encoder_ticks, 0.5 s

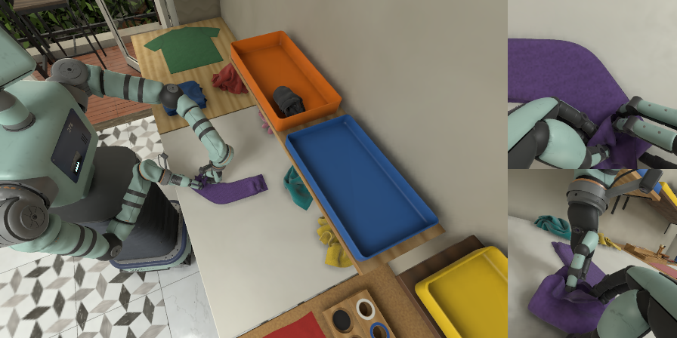R joints 16 5 -58 107 -11 -107 134, 396 12 799, 46 23 -86, 78 -57 26, 41, tips 14 12 105, 18 67 105, 4 66 105. L joints 77 20 -78 62 122 -103 60, 436 28 809, -74 29 -60, -50 36 79, 0, tips 15 -34 103, 19 -46 105, 3 -45 104. Torso joints 244. Base. Camera 586 -464 1696, 6 50 -86, 100 -10 1
2234,2105,1386,3270,1919,829,3567,41,14,12,105,18,67,105,4,66,105,2919,2277,1165,2758,3437,874,2734,0,15,-34,103,19,-46,105,3,-45,104,244,0,0,2048

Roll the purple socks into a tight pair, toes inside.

2240,2111,1376,3258,1897,834,3576,24,13,25,103,18,58,104,4,60,104,2919,2277,1165,2759,3437,873,2734,0,15,-51,96,17,-33,99,4,-40,102,244,0,0,2048
